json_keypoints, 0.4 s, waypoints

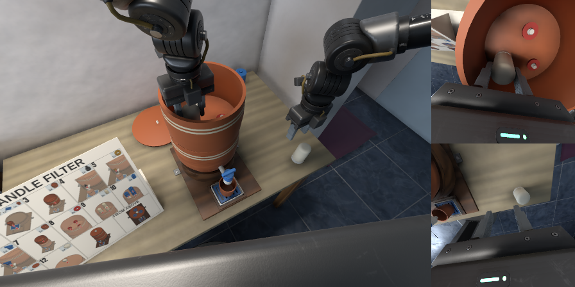R 461 -310 192, 0 0 -100, 34 -94 0, 45. L 471 7 316, 0 0 -100, 31 -95 0, 44. Base. Head -7 57. Camera 120 -9 717, 54 -7 -84, -13 -99 0
{"right": {"points": [460.7, -310.3, 312.4, 449.6, -279.8, 192.3, 471.8, -341.1, 192.4]}, "left": {"points": [471.1, 6.9, 435.7, 481.4, -23.4, 315.7, 461.2, 37.7, 315.8]}, "base": [0.0, 0.0, 0.000], "head": [-0.131, 1.000]}

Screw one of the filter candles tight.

{"right": {"points": [460.9, -310.5, 312.6, 449.9, -280.1, 192.5, 472.1, -341.4, 192.6]}, "left": {"points": [470.4, 6.8, 436.4, 481.5, -28.4, 316.3, 459.4, 42.7, 316.5]}, "base": [0.1, 0.0, 0.000], "head": [-0.121, 1.000]}
